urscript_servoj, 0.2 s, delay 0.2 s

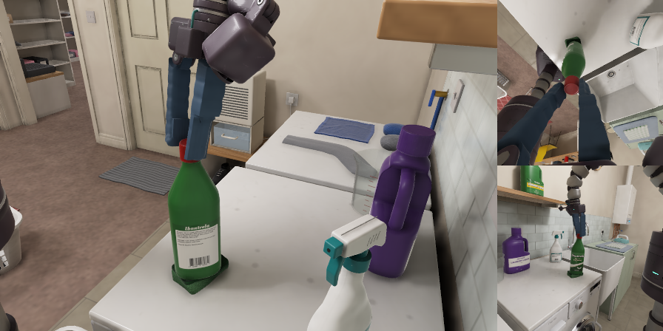R joints 35 16 -10 16 4 25 135, 497 -268 279, -22 -9 -97, 38 -92 -1, 34. Torso joints 385. Camera 399 -722 500, 34 81 -47, 93 -37 3
servoj([0.6169, 0.2800, -0.1755, 0.2879, 0.0728, 0.4336, 2.3508])
rq_move(181)
set_torso([0.385])

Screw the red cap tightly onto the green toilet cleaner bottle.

servoj([0.6385, 0.2895, -0.1665, 0.2801, 0.0970, 0.4467, 2.5918])
rq_move(255)
